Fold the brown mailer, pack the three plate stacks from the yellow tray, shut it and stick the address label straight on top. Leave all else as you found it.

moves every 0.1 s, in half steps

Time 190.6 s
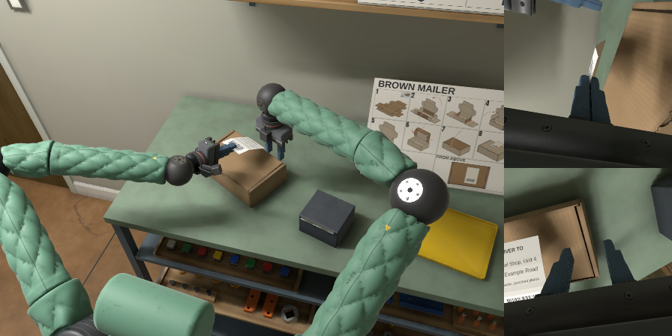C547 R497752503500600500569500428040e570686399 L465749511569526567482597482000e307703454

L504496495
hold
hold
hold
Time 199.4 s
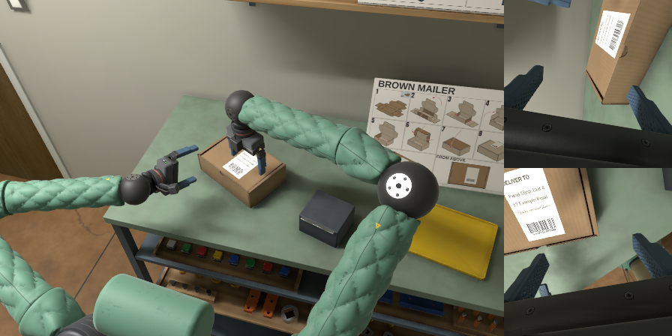C547 R476747490501600500570500429110e563678398 L435753498569526568482597482110e274730437

done
